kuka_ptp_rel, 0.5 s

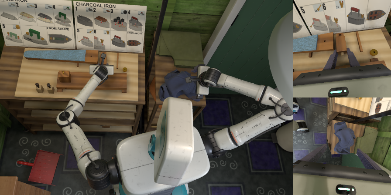R joints -4 129 18 133 -71 62 -21, 387 -301 272, 34 -6 -94, 90 -29 34, 128. L joints 68 21 -78 65 -135 51 40, 720 105 52, 63 -15 -76, -23 -97 0, 39. Torso joints 370. Base. Camera -101 211 1425, 37 -20 -91, -26 -96 11

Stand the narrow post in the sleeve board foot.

R: PTP_REL {A1 -0.07, A2 0.05, A3 0.05, A4 -0.05, A5 0.03, A6 -0.02, A7 -0.01}
L: PTP_REL {A1 6.62, A2 4.61, A3 -3.22, A4 8.72, A5 3.76, A6 4.32, A7 -17.65}
L: GRIP(29.3)
